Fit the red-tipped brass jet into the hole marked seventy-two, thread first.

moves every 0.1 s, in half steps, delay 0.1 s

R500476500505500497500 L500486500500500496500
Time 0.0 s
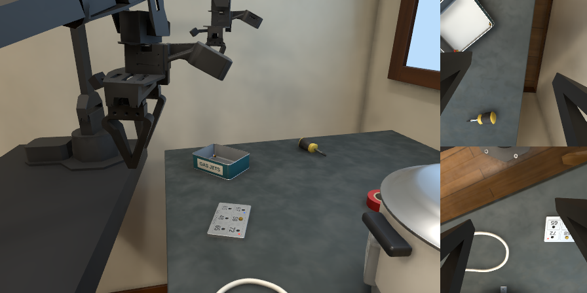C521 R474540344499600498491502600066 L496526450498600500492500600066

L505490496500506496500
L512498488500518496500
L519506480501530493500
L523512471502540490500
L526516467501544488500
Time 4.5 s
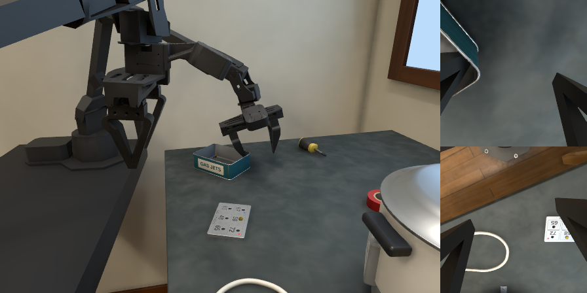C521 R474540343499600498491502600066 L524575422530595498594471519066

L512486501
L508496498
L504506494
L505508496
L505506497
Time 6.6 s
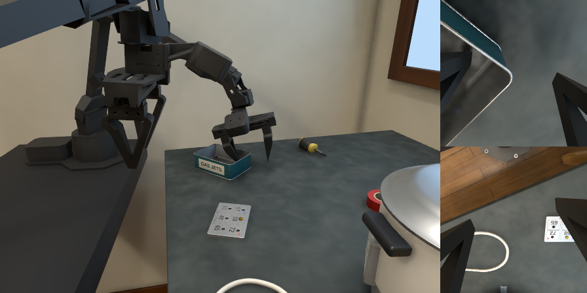C521 R474540343499600498491502600066 L520578418529595492595470491066

L484474499499536494500
L486474498499534494500
L488474499499528494500
L490472503499522494500
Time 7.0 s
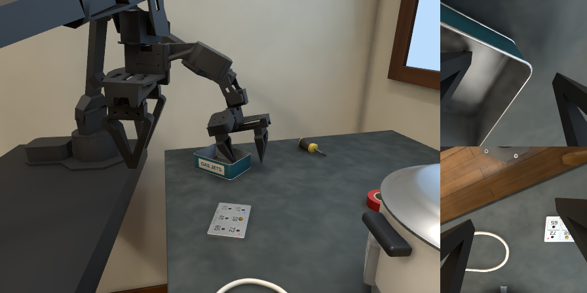C521 R474540343499600498491502600066 L516577418527595486590470468066

L495456503499514494500
L498436505
L496422511
L494416519
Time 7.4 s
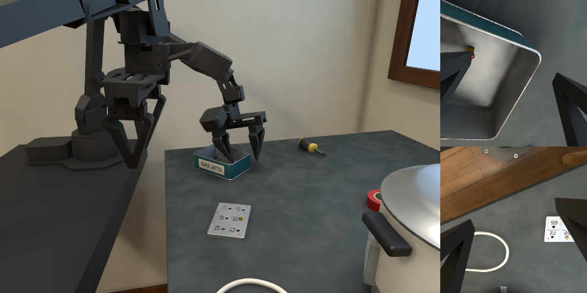C521 R474540343499600498491502600066 L513575418525596485588471462066

L491420527
L486430531
L488450526
hold
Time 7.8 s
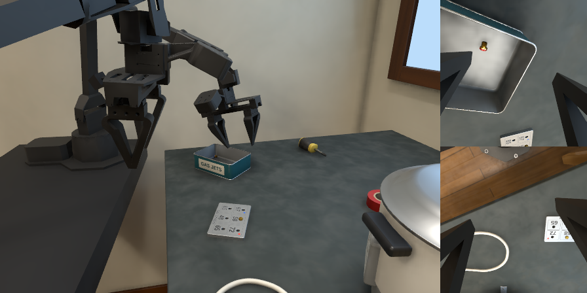C521 R474540343499600498491502600066 L511566421526595485587470462066

L499474507
hold
L503478501499500494461
L504480494506502495500
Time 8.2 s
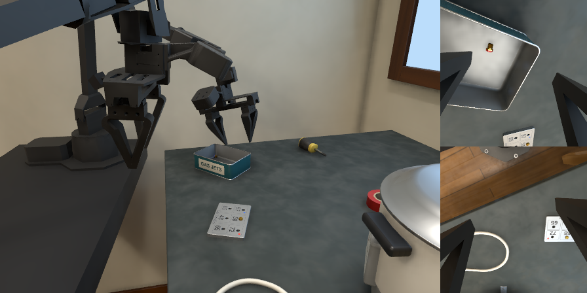C521 R474540343499600498491502600066 L510565422526595485588470462066

L504486485515504495460
L497488475524506495500
L494492470531510496497
L489494472537510498500
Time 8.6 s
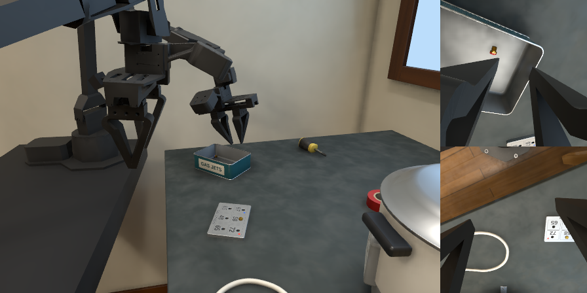C521 R474540343499600498491502600066 L509566421526596493587474459023

L489494477538510497500
L489494478540510496500
L490500480538512497494
L494518487534510497500
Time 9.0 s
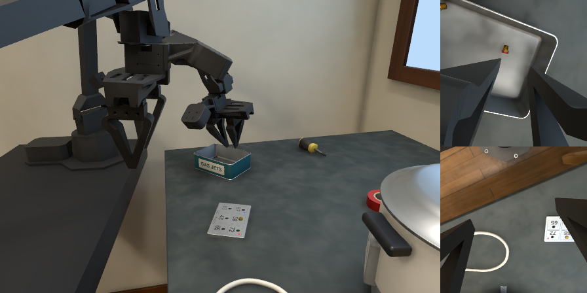C521 R474540343499600498491502600066 L505568418524596516585487449017

L497534499525508497500
L505536511514504497500
L509532518508500498500
L511522517
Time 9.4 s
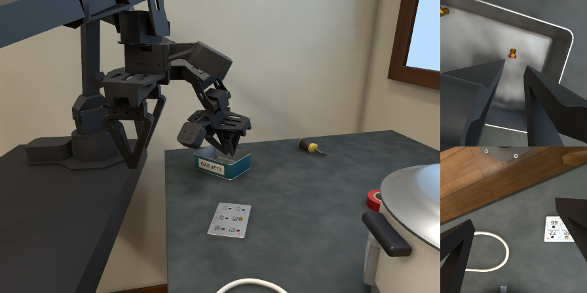C521 R474540343499600498491502600066 L504574419525593525583493445017

L510514515501496497497
hold
L506500508499498498500
hold
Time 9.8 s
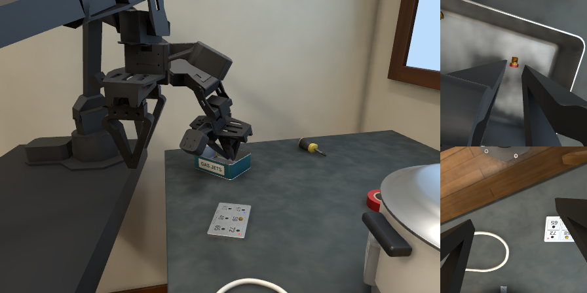C521 R474540343499600498491502600066 L505577420525593527584493445014

L504496505
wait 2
L504502498
L501510493
L501514493
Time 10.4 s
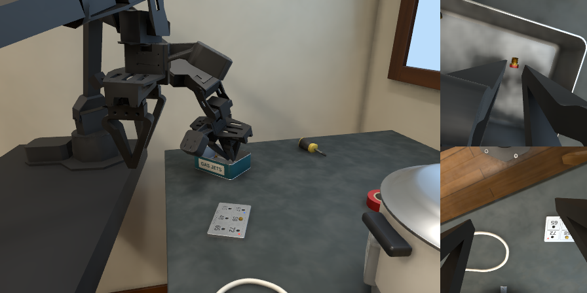C521 R474540343499600498491502600066 L505578420525593526584493446014

L500512491
L500506491
L501500493
hold
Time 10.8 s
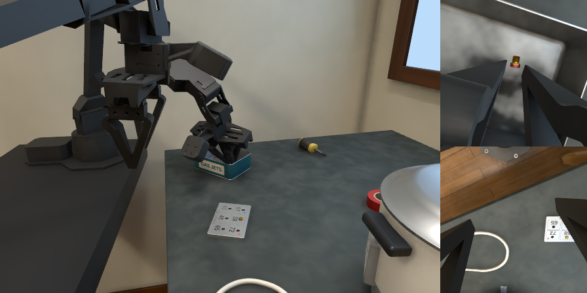C521 R474540343499600498491502600066 L505580420525593527584493446014

hold
L505496502
L508498507
L508500507
L506502508
L505500506
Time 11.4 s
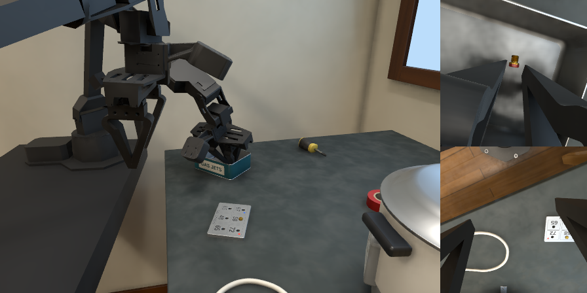C521 R474540343499600498491502600066 L505581420525593526584493446014

hold
hold
L504496505499500498497
L504496505499500498496
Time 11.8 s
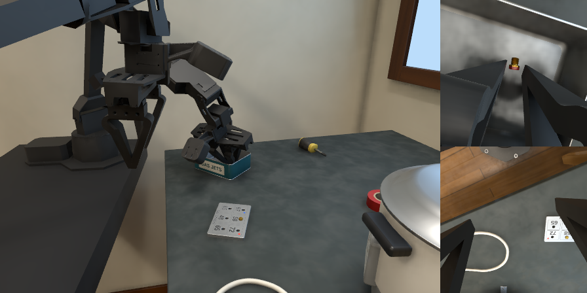C521 R474540343499600498491502600066 L505581420525593526584493446014

hold
L504496503499500498497
hold
hold
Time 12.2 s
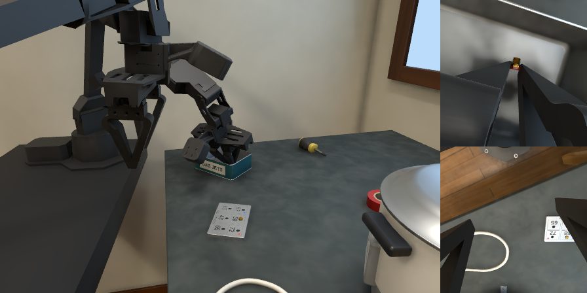C521 R474540343499600498491502600066 L506581420525593526584493446007

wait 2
L503454487497500495496
L499414471494502492500
L494382452488500493500
L495372431480500492509
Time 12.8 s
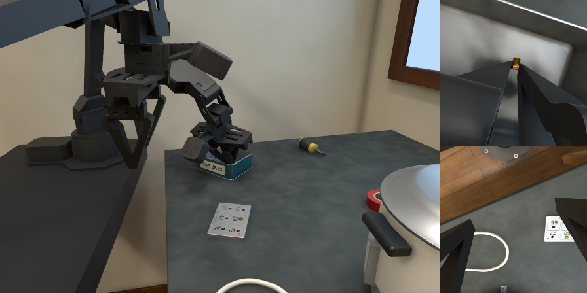C521 R474540343499600498491502600066 L505580420524593527584494446006

L500408428473492500500
L508448429465486506500
L515470430460484509500
L517482429456482510500
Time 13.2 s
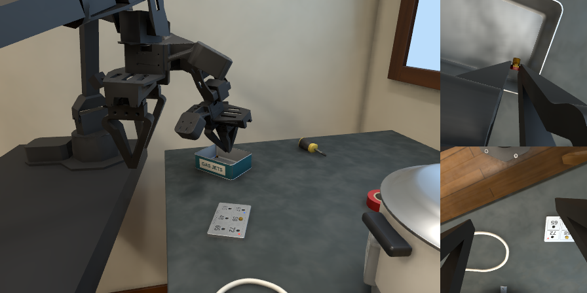C521 R474540344499600498491502600066 L503567410522596517586489450007

L517484431456482510500
L519482430453482510500
L518480429453482510500
L518480429453482510500
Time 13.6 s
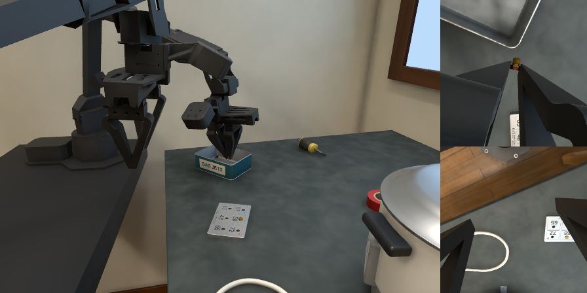C521 R474540344499600498491502600066 L504567400513599497591486461007

L518480429455480509500
L518480429455480509500
L519480430455482509500
L519480430453482510500
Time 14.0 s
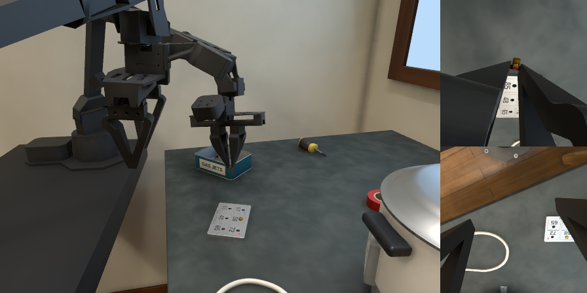C521 R474540344499600498491502600066 L505567387507596472596486476007

L517484434453482510500
L513488436454480511500
L511490437457480512500
L508492436458480514500
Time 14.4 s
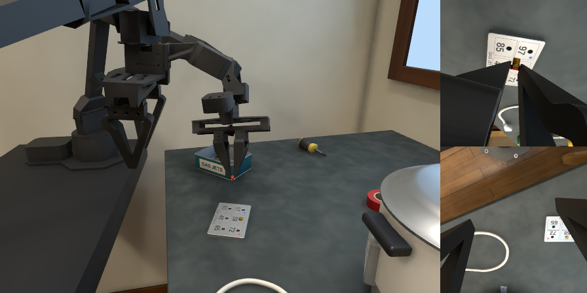C521 R474540343499600498491502600066 L506567376504587451599489488007

L505492433458482514500
L502492428457482512500
L504496427461484510500
L509504427466486508500
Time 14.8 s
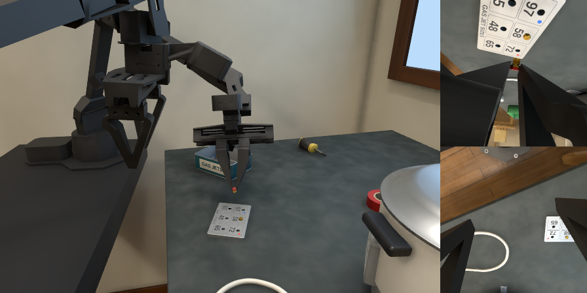C521 R474540343499600498491502600066 L506567368502576435600495498007

L508508436475490503500
L508508449
L511500463489498496500
L511494472
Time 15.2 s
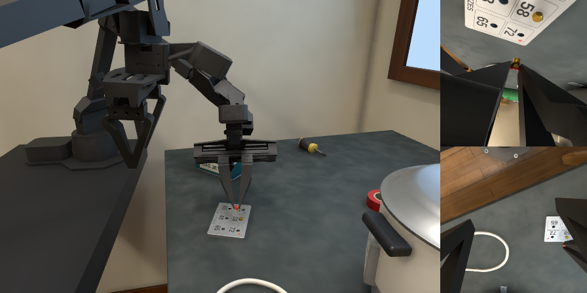C521 R474540344499600498491502600066 L507571359503567426600500505007

hold
hold
hold
L505478487
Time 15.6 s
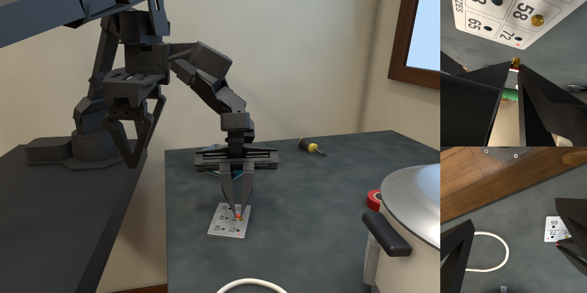C521 R474540343499600498491502600066 L508573357504566425600500505007

L505480487
L500492487
L495506489
L492512488
L490512489
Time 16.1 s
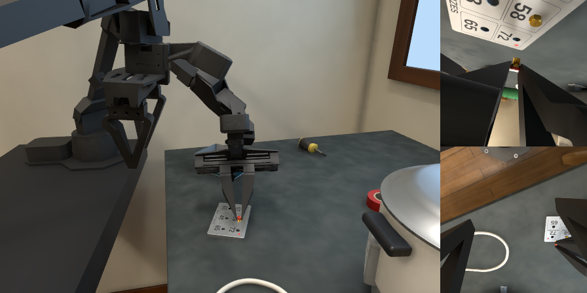C521 R474540343499600498491502600066 L507575356505565424600499505007

L495504489
hold
hold
hold
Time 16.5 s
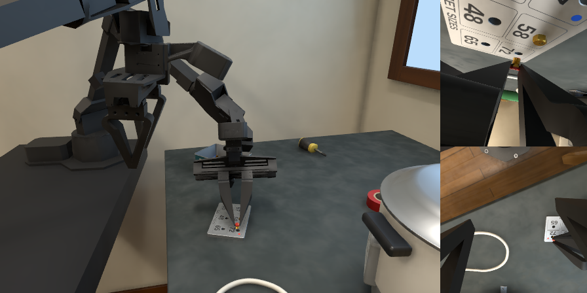C521 R474540344499600498491502600066 L507577356505565424600499505007

L505486493
L510484493
L513484494
hold
hold
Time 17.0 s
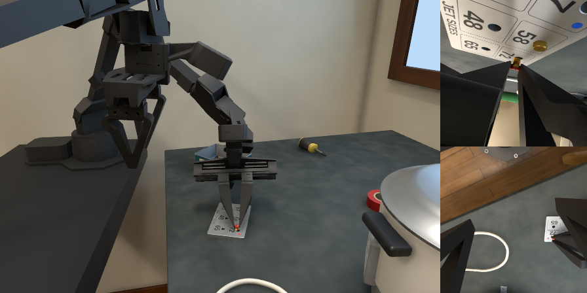C521 R474540344499600498491502600066 L507578356504566425600499504007

hold
L513478496
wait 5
L513480496
L513482496
hold
L513482496
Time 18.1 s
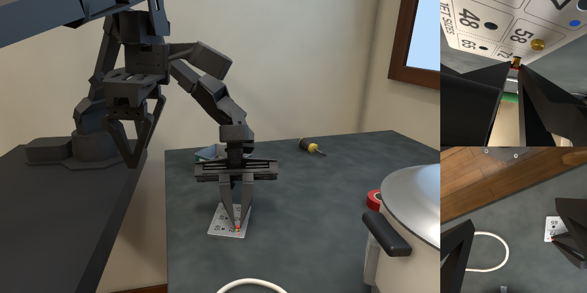C521 R474540344499600498491502600066 L507578356503566425600499504007

hold
hold
L513482496
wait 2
L513482496496498495511
hold
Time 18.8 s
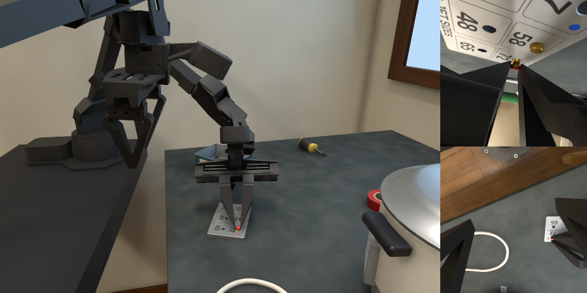C521 R474540344499600498491502600066 L507579356503566425600500504007

hold
hold
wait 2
L509454505497500495504
L507426510496498495509
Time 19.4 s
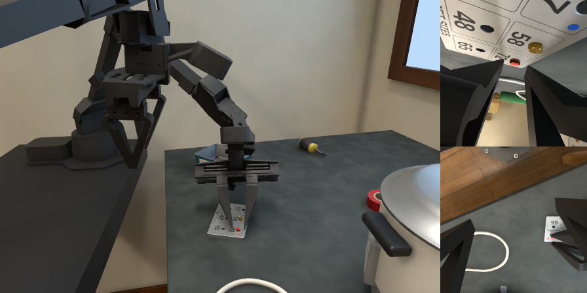C521 R474540344499600498491502600066 L507579355504565424600500505018

L503400516495498494500
L499380521494498492506
L495380527
L492384529495498494504
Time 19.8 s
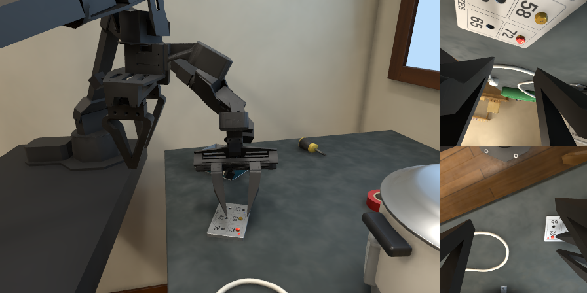C521 R474540343499600498491502600066 L506569358504565424600500505033

L492390529
L493398526
L493408521
L493418517
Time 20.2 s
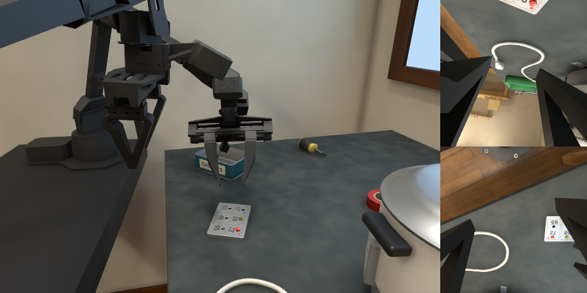C521 R474540343499600498491502600066 L505557361504565424600499505037

L495434513
L500450509496498495503
hold
hold
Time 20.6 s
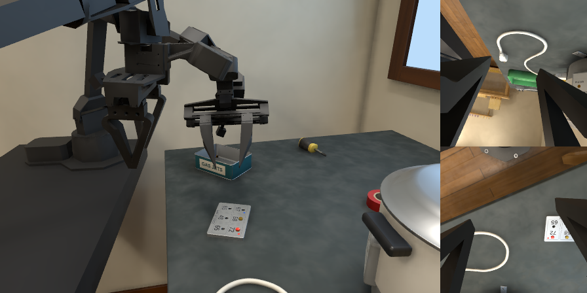C521 R474540344499600498491502600066 L503552363504565424600500505040

L504466505
hold
hold
hold
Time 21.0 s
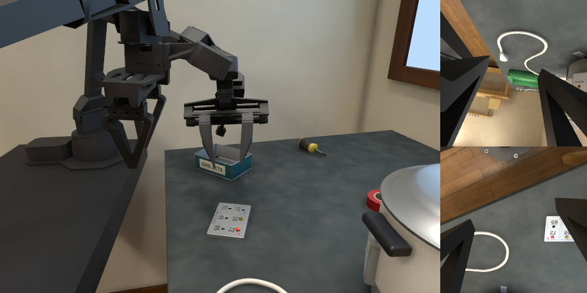C521 R474540344499600498491502600066 L503552363504565424600500505040

hold
hold
hold
hold
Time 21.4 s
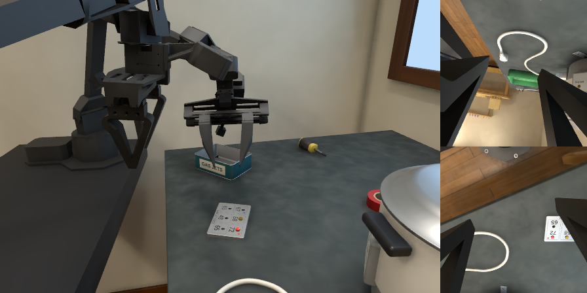C521 R474540344499600498491502600066 L503552363504565424600500505040

done
